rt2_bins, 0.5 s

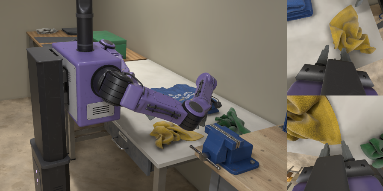R 562 -124 861, -9 -3 -100, 95 30 -9, 40. L 383 26 883, 51 -27 -82, -47 -88 0, 41. Base. Camera -368 -1175 1546, 47 80 -37, 87 -49 5

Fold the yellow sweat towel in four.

0 127 127 118 128 128 126 146 134 121 116 128 128 128 144 128 128 128
